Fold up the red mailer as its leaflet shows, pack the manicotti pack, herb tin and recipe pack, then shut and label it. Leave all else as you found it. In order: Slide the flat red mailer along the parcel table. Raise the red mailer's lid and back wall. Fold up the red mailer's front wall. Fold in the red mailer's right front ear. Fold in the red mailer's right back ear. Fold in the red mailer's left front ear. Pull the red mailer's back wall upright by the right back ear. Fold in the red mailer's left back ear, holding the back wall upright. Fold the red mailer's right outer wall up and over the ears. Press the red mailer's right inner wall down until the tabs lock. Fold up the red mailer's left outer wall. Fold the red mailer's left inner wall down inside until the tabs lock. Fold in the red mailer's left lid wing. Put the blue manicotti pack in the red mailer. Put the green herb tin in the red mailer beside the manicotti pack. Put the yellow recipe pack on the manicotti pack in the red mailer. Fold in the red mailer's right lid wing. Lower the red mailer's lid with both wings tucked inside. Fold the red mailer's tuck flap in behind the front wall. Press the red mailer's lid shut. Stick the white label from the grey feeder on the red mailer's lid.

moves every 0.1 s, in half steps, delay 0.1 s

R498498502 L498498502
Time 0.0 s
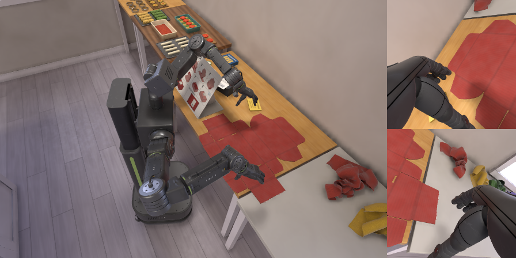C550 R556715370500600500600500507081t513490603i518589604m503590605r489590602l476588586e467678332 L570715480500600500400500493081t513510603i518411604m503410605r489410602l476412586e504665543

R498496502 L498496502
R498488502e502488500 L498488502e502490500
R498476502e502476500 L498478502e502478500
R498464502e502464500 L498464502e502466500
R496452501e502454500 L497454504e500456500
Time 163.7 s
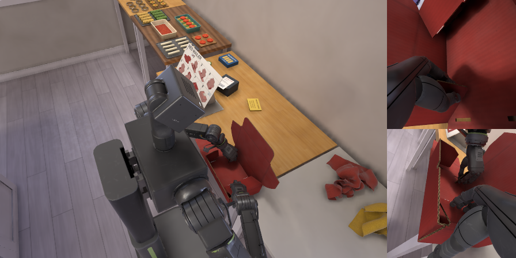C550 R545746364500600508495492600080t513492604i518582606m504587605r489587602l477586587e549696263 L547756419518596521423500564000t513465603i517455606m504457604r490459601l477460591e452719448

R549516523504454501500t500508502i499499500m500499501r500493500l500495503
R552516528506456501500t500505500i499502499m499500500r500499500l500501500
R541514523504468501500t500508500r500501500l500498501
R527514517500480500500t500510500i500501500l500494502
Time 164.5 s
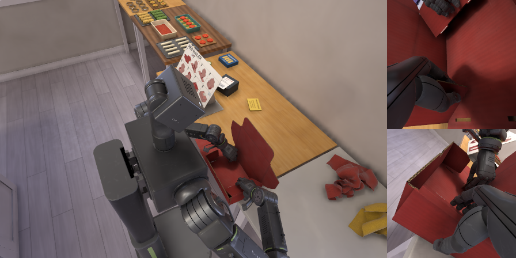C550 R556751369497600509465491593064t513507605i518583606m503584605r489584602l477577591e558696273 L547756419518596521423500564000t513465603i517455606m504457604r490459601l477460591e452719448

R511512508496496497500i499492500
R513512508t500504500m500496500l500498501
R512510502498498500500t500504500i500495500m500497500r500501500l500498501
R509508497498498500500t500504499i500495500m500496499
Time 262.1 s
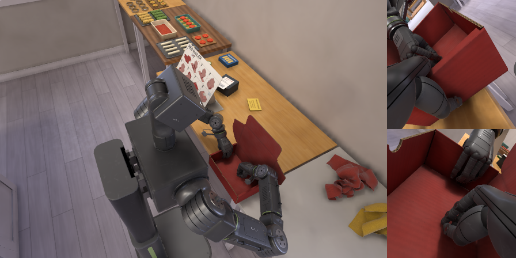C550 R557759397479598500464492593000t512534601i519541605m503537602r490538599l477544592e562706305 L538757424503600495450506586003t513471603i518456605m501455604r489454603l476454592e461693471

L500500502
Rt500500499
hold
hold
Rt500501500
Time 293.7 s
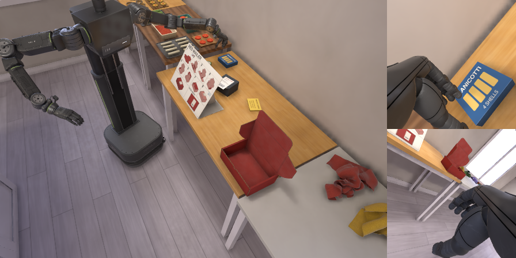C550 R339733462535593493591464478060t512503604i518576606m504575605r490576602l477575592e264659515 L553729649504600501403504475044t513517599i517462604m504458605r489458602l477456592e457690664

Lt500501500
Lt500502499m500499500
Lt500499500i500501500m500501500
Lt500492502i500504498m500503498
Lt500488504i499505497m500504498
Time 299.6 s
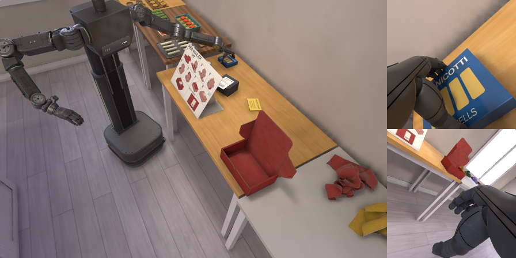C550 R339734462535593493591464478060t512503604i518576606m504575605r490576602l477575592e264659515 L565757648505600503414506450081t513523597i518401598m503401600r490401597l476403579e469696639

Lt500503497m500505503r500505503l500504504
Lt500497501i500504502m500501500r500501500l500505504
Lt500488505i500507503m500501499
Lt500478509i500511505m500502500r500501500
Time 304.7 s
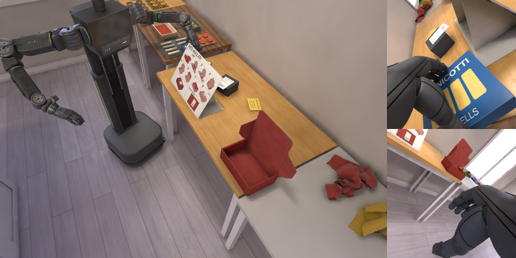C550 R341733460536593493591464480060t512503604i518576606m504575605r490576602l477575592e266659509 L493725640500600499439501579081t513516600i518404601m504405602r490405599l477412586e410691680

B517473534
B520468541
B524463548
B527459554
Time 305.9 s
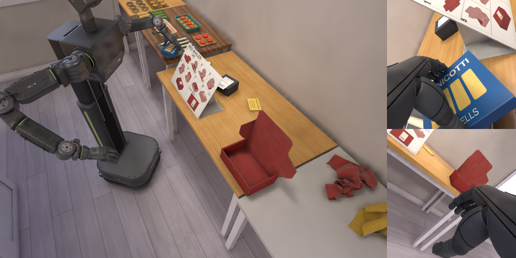C550 R408733400535593511589464526060t512503604i518576606m504575605r490576602l477575592e322659403 L453725631501600500408501539081t513517600i517404601m504405602r490405600l477412586e360691623

B543438583
B543438582
B542439580
B541440579
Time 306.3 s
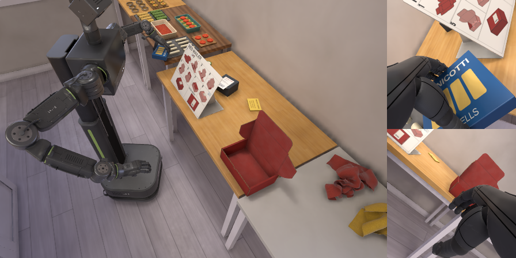C550 R448733385531593519580464547060t512503604i518576606m504575605r490576602l477575592e364659367 L437724620501600500401501516081t513517600i517404601m504405602r490405600l477412586e348691590

B539443576
B537445572
B535449568
B532452563
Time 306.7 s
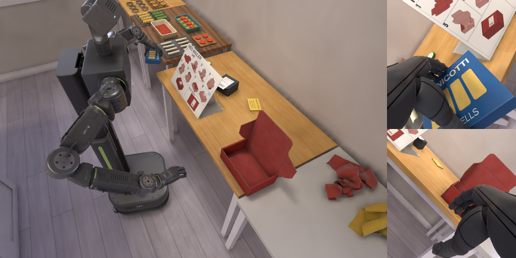C550 R487734380526593526568464563060t512503604i518576606m504575605r490576602l477575592e407659345 L425724607501600500400501494081t513517600i517404601m504405602r490405600l477412586e345691559

B529456558
B526460552
B523465545
Lt497489503i500517505r501506502 B519470538
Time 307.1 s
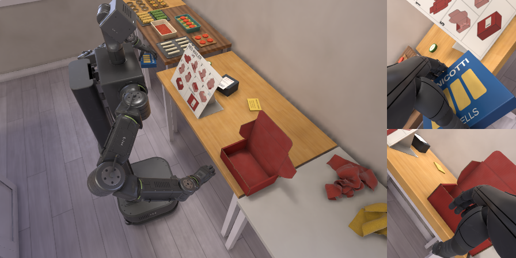C550 R517734382521593530557464574060t512503604i518576606m504575605r490576602l477575592e441659335 L419724596500600501403500478081t513517600i517404601m504405602r490405600l477412586e347691537

B515476531
B511482524
B507488515
B504494507
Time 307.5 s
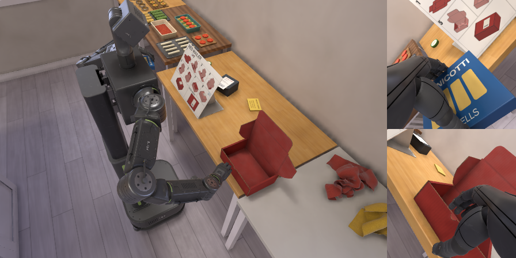C550 R532734385518593531551464578060t512503604i518576606m504575605r490576602l477575592e458659332 L416725590500600501405500470081t513517600i518405601m504406602r490406600l477412586e349691527

B501496502
B500493500
B500485500
B500477500
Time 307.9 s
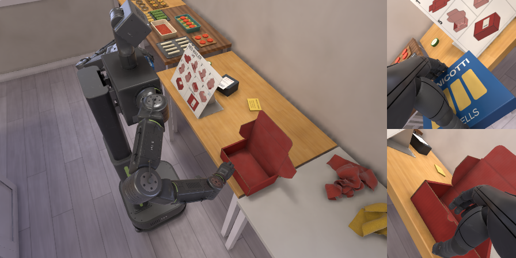C550 R533733385519593531550464579060t512503604i518576606m504575605r490576602l477575592e460659329 L416725589501600500405501469081t513517600i518405601m504406602r490406600l477412586e350691524

B500470500
B500464500
B500457500
B500451500
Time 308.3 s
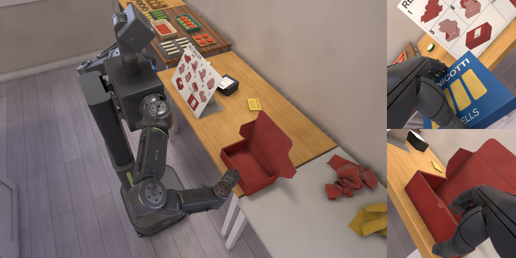C550 R540733372518593531550464579060t512503604i518576606m504575605r490576602l477575592e467659317 L422725577500600500405500469081t513517600i518405601m504406602r490406600l477412586e357691511

B501447500
B501442501
Lt498489503m500508502r500507502 B500438501
B500434500
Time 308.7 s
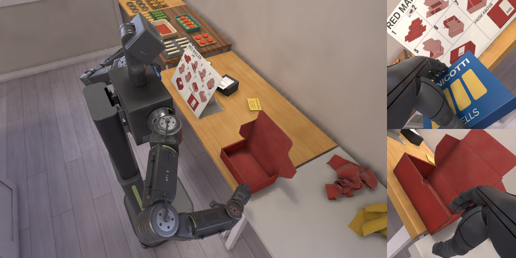C550 R551733353518593531550464579060t512503604i518576606m504575605r490576602l477575592e479659296 L433725557500600500405501469081t513517600i518405601m504406602r490406600l477412586e368691490

B500432500
B501430500
B501429500
B500429500
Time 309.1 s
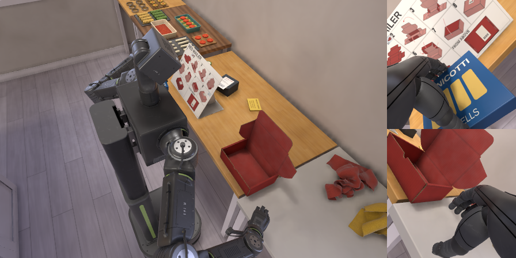C550 R565733327518593531550464579060t512503604i518576606m504575605r490576602l477575592e493659270 L447725531500600500405501469081t513517600i518405601m503406603r490406600l477412586e382691464

B500429501
B500431501
B501433500
B500436500
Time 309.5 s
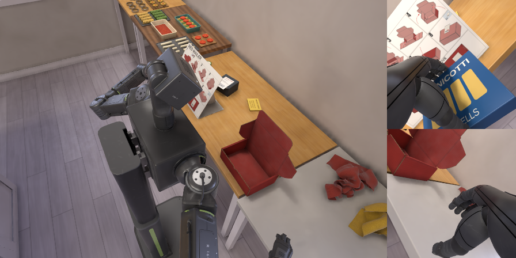C550 R579734301518593531550464579060t512503604i518576606m504575605r490576602l477575592e507659245 L461725505500600501405500469081t513517600i518405601m503406603r490406600l477412586e396691439

B500439500
B500443500
B501448500
B501453500
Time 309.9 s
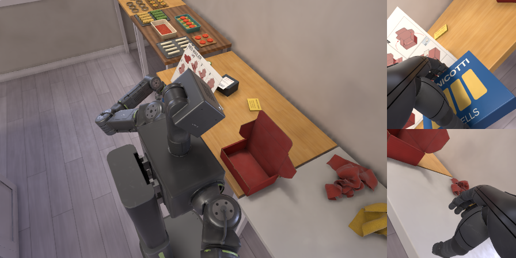C550 R591734279518593531550464579060t512503604i518576606m504575605r490576602l477575592e518659224 L473724483500600501405500469081t513517600i518405601m503406603r490406600l477412586e408691418

B500459500
B500466500
B500473500
B500480500
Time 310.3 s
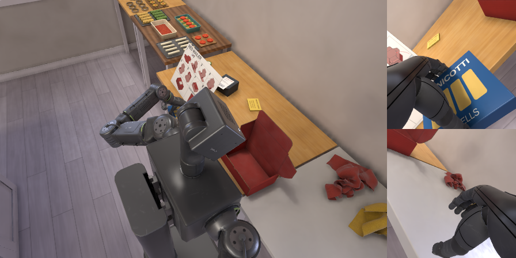C550 R599734265518593532550464579060t512503604i518576606m504575605r490576602l477575592e525659211 L481724469500600501405500469081t513517600i518405601m503406603r490406600l477412586e415691405

B500487500
B500494500
hold
hold
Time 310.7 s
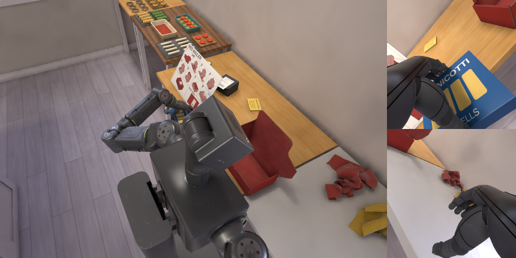C550 R601734261518593531550464579060t512503604i518576606m504575605r490576602l477575592e527659207 L483725465500600501405500469081t513517600i518405601m503406603r490406600l477412586e417691401

hold
hold
hold
L547500474500526500500
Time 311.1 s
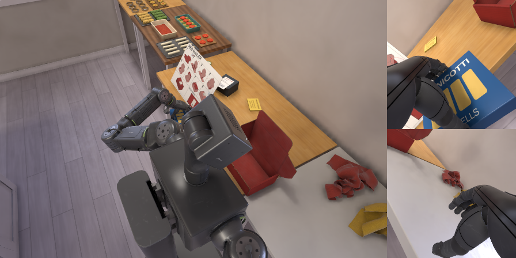C550 R601733261518593531550464579060t512503604i518576606m504575605r490576602l477575592e527659208 L483725465500600500405501469081t513517600i518405601m503406603r490406600l477412586e417691401

L594502450498550498500
L630502430498570498500
L639504425498574498500
L640504419498576498500
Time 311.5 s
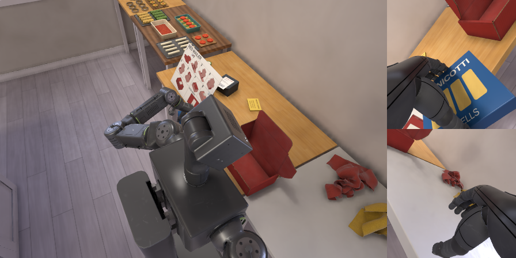C550 R601733261518593531550464579060t512503604i518576606m504575605r490576602l477575592e527659208 L498725457501600500400501497081t513517600i518405601m503406603r490406600l477412586e421690412

L641504415499574496500e569468612
L638504409499572496500t497488503i499518505r501507502
L631504402497570495500
L615506401497562495500
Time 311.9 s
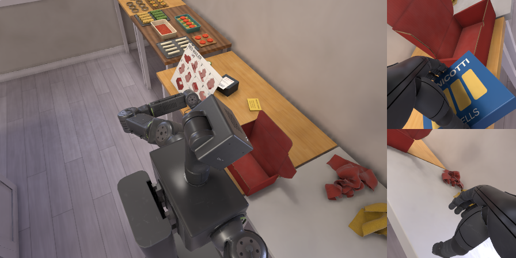C550 R601733261518593531550464579060t512503604i518576606m504575605r490576602l477575592e527659208 L523726442502600499408502540081t513517600i518405601m503406603r490406600l477412586e435683432

L598506404499552496500e600474575
L588508404499544496500e601540536
L593510391499544496500
L603510378499546496500e638600498
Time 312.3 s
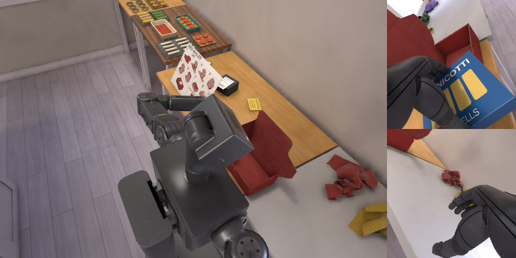C550 R601734261518593531550464579060t512503604i518576606m504575605r490576602l477575592e527659208 L540728425502600497425504566081t513517600i518405601m503406603r490406600l477412586e453686442

L614508376498544498500e656570501
L625508390498536498500e664538501
L639510413498522498500e667518495
L627508439e642510489
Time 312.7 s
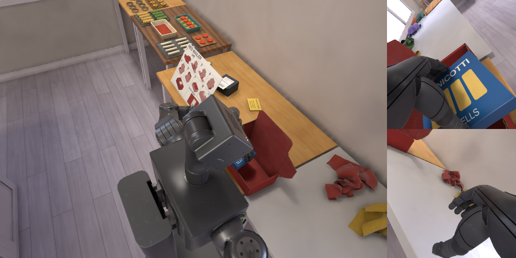C550 R601734261518593531550464579060t512503604i518576606m504575605r490576602l477575592e527659208 L560730405502600495443505582081t513517600i518405601m503406603r490406600l477412586e480696442

L581502466500504498500
L533498486
hold
L498498502
